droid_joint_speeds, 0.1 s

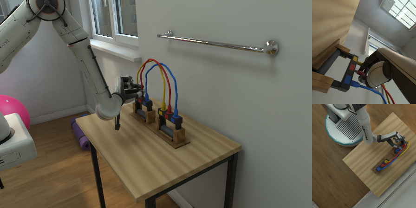R joints 14 44 121 -22 -99 -39, 718 44 162, 100 2 -7, -1 99 14, 7, tips 21 49 177, 34 79 178, 10 77 178, -14 61 80, -31 60 72. Torso joints 477. Base. Camera 113 -888 550, 55 74 -39, 79 -61 -4

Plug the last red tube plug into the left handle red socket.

[0.00, -0.06, 0.02, -0.02, 0.03, 0.01, 1.00, 0.000, 0.000, 0.000, 0.000, 0.000, 0.000, 0.000, 0.000, 0.000, 0.000, 0.000, 0.000, 0.000, 0.000, 0.000, 0.000, 0.000, 0.000, 0.00]
